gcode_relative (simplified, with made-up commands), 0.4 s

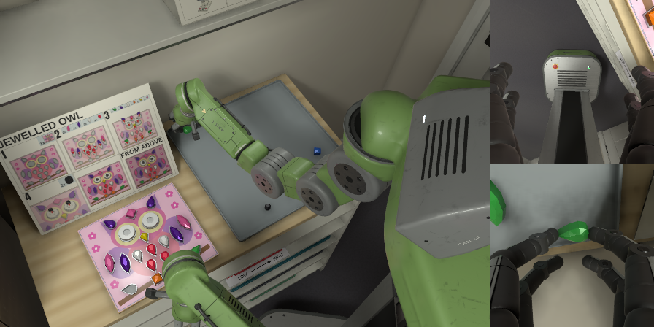R 510 -595 55, 16 -34 -93, 91 42 0, 31, tips 18 -22 147, 18 25 147, -18 19 145, -18 -19 145. L 389 6 135, 0 0 -100, 0 -100 0, 126, tips 18 74 147, 18 -74 147, -18 -74 147, -18 74 147. Base. Camera 291 284 1224, 2 -54 -84, -99 -11 5

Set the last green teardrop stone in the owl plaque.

T1 G91 G1 X-33.3 Y91.3 Z3.3 A0.0 B0.4 C30.5 S15.6
